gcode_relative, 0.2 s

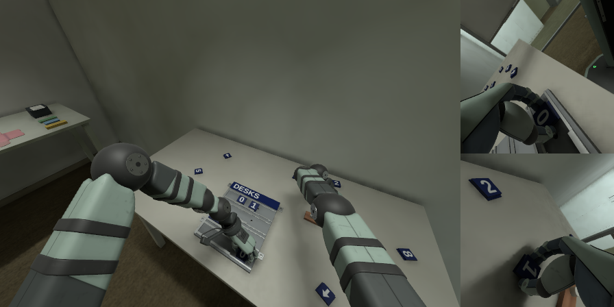R 578 -422 13, 1 0 -100, -34 -94 0, 34, tips 13 14 105, 20 61 106, 6 62 106, -8 34 55. L 364 -36 25, -1 0 -100, 49 87 0, 36, tips 11 -14 105, 20 -63 106, 5 -63 106, -8 -36 47. Base. Camera 142 1 641, 78 2 -62, 3 -100 0

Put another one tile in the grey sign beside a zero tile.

T1 G91 G1 X-1.5 Y2.2 Z11.7 A0.0 B0.2 C1.5 S17.4
T1 M100 (thumb) 0.6 9.1 -2.0
T1 M100 (index) -0.5 -3.7 -1.5
T1 M100 (middle) 0.0 -3.7 -1.8
T1 M100 (ring) 0.0 0.0 -1.0
T2 G91 G1 X8.9 Y10.6 Z0.4 A0.0 B0.0 C0.0 S43.3
T2 M100 (thumb) -0.1 4.5 -0.1
T2 M100 (index) 0.0 -4.7 0.0
T2 M100 (middle) 0.0 -4.6 0.0
T2 M100 (ring) 0.0 0.5 1.0
